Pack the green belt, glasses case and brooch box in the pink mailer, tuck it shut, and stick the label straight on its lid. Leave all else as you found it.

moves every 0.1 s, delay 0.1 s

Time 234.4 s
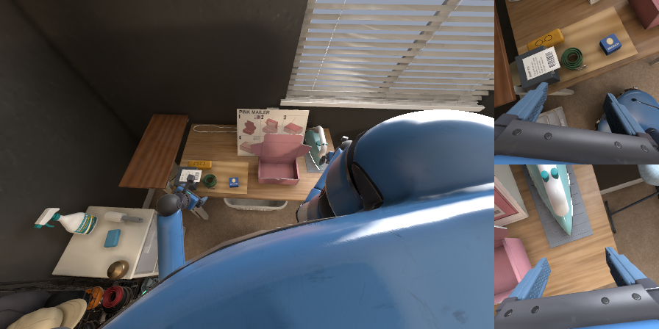C559 R613690364516595528598489481094e556648285 L441680319507585552583524449094e447651212

hold
B500498496
B501493485
B502485471
B502478458
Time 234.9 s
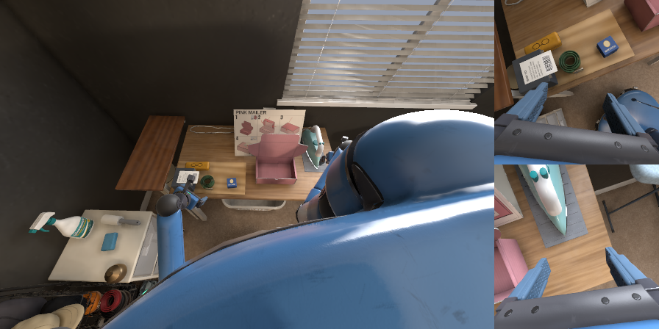C559 R613689364516595528598489481094e556649286 L441681320507585552583524449094e448651212

B502472447
B502468437
B502465431
B502464429
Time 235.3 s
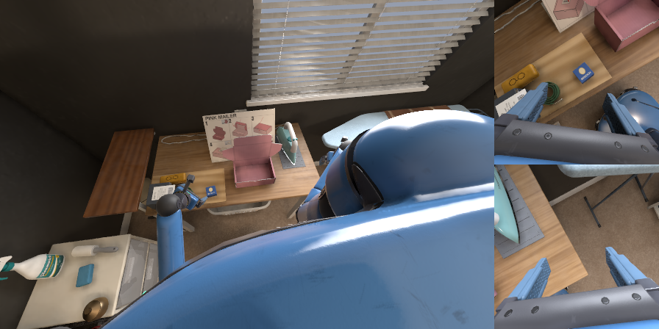C559 R613690364516595528598489481094e553648284 L441681319507585552583524449094e446651209

B502464429
B502466432
B502470438
B502474448
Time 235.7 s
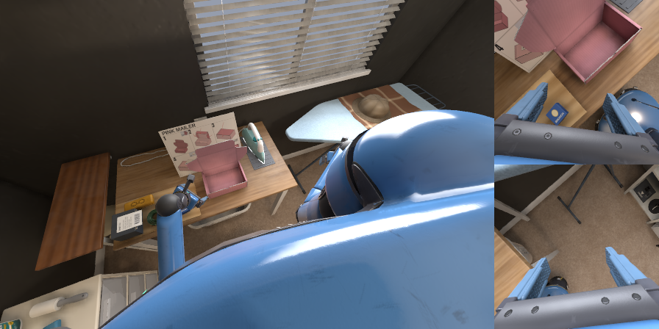C559 R612690364516595528598489481094e553648285 L440680319507585552583524449094e445651210

B502480460
B502487473
B501494487
hold
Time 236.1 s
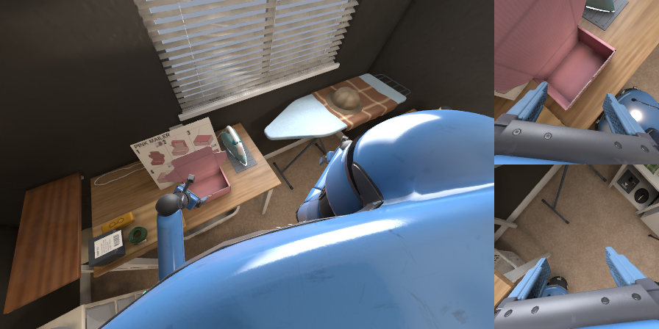C559 R612690364515595528598490481094e554648284 L440680319507585552583524449094e445651211

hold
hold
hold
hold
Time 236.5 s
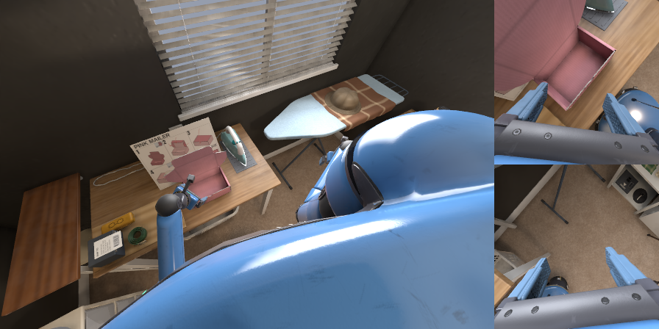C559 R613689364516595528598489481094e557648285 L441681320507585552583524449094e447651213

hold
hold
hold
R492499502500494498460 L495501497500504504486
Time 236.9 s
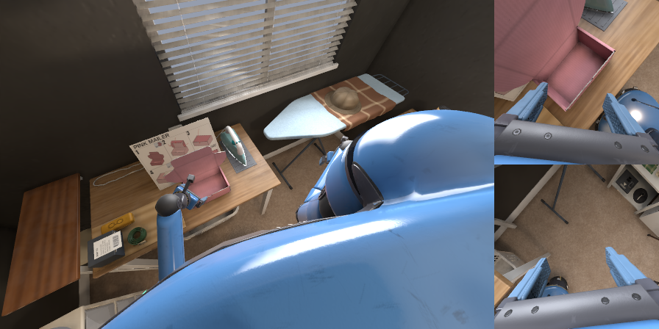C559 R612690364516595528598489481094e556648285 L440680319507585552583524449094e447651212

R483499505499486497460 L490502493499510508500
R473499508499478495460 L484504489498516513500
R465499511499470493460 L479506486498521517500
R459500511498466492460 L476507484498525520500
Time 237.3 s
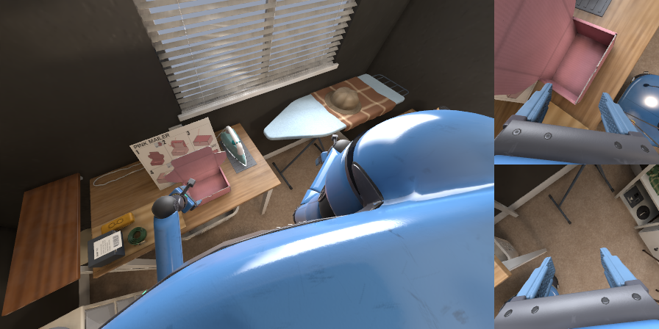C559 R603689367514594530598483507071e553649283 L435682316503587549567535435080e447651211

R456499510498464491473 L474506484497527522500
R455498508499463490500 L473506483497527523500
R456498506500463491500 L473506483496527522500
R456498504500464491500 L472506483495528522500
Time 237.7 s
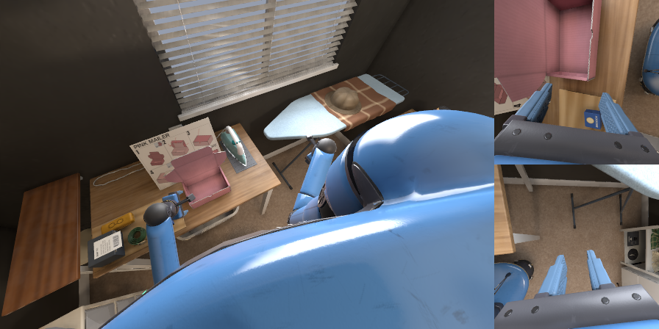C559 R584689371510593535576470558036e548650279 L424685308494588546522546414080e449650207

R457497502500464490500 L473507483494528522500
R457497500500463490500 L473507483494528521500
R457498498501463490500 L473506483493528521500
R458497497502464490500 L473506482492527521500
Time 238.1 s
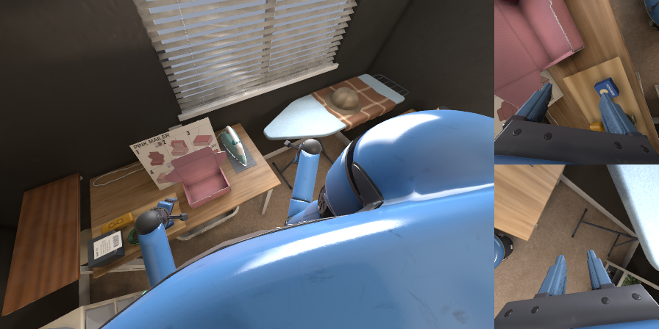C559 R563688371503592539521461590036e544651272 L410688300483589543463535414080e453650203

R458496494502464490500 L473506483491527521500
R459496492502464490500 L475505485491525519500
R460496491502464490500 L478505486493523517500
R461496489503464489500 L483504489494517513500
